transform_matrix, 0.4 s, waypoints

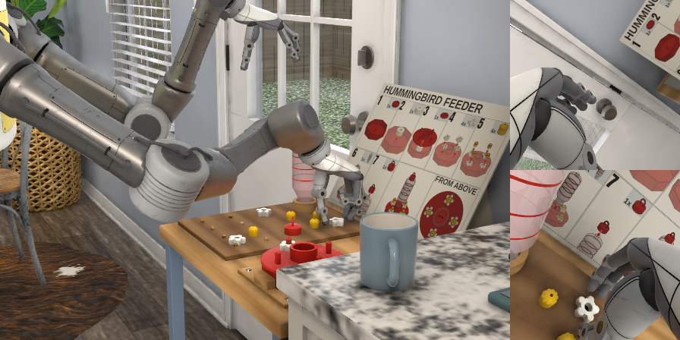R 757 -113 30, 0 0 -100, 97 25 0, 41, tips 14 22 134, 25 79 135, 7 79 135, -11 43 71. L 698 213 312, 18 26 -95, -98 3 -18, 104, tips 9 10 133, 25 -112 135, 6 -113 135, -11 -113 131. Base. Camera 273 -1521 508, 21 95 -25, 98 -22 -1
right matrix: -0.251 0.968 0.002 0.757 0.968 0.251 0.002 -0.113 0.001 0.003 -1.000 0.030; gripper: 0.041; thumb: 0.014 0.022 0.134; index: 0.025 0.079 0.135; middle: 0.007 0.079 0.135; ring: -0.011 0.043 0.071
left matrix: 0.017 -0.983 0.183 0.698 -0.964 0.033 0.265 0.213 -0.266 -0.181 -0.947 0.312; gripper: 0.104; thumb: 0.009 0.010 0.133; index: 0.025 -0.112 0.135; middle: 0.006 -0.113 0.135; ring: -0.011 -0.113 0.131
base: 0.000 0.000 0.000

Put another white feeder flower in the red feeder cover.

right matrix: -0.261 0.965 0.004 0.757 0.965 0.261 0.002 -0.113 0.000 0.005 -1.000 0.026; gripper: 0.030; thumb: 0.015 0.027 0.134; index: 0.025 0.073 0.135; middle: 0.007 0.071 0.135; ring: -0.011 0.044 0.070
left matrix: 0.016 -0.984 0.180 0.699 -0.966 0.032 0.258 0.212 -0.259 -0.178 -0.949 0.311
